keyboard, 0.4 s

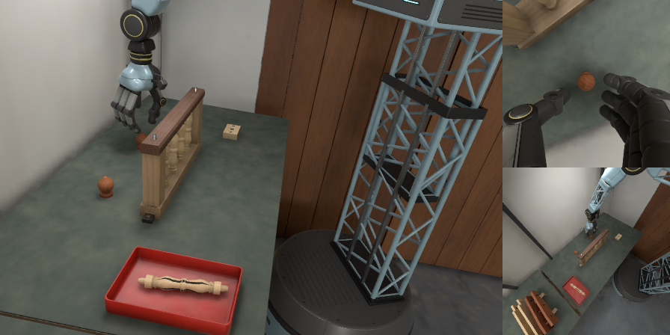R -271 477 1071, 0 100 0, -65 0 -76, 50, tips 0 -38 176, 30 36 178, 0 36 178, -30 36 178. Camera 571, 6 49 87, 99 -13 0

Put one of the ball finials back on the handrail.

> d1 f32 s1 x2 thumb 0 1 0
